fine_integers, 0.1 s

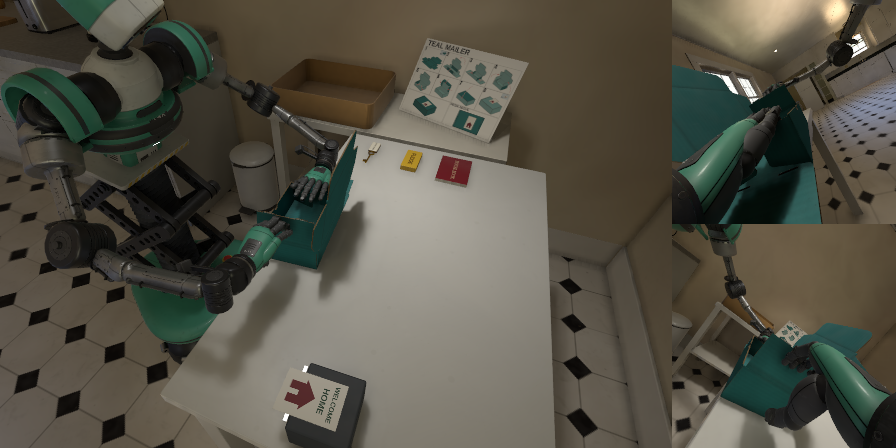R 558 -166 851, -1 62 -78, -3 78 62, 72, tips 15 6 124, 21 92 126, 4 94 125, -13 95 122, -28 90 109. L 513 93 759, -3 -69 -73, -19 72 -67, 28, tips 49 -106 74, 27 -144 97, 4 -153 101, -18 -145 98, -40 -123 85. Base. Camera 924 -643 1476, -28 67 -69, 92 39 1
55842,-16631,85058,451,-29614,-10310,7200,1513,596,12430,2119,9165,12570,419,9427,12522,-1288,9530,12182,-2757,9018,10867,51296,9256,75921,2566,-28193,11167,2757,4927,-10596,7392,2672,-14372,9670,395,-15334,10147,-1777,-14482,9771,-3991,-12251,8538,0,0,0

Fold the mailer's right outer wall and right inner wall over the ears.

56453,-15387,85219,1091,-29460,-10259,5897,1513,1095,12430,2119,8265,12570,419,8227,12522,-1288,8430,12182,-2790,8491,10950,51211,9237,75255,2597,-28114,11151,2947,5106,-10372,7578,2664,-14369,9674,398,-15337,10142,-1777,-14469,9810,-4089,-12101,8606,4,3,2
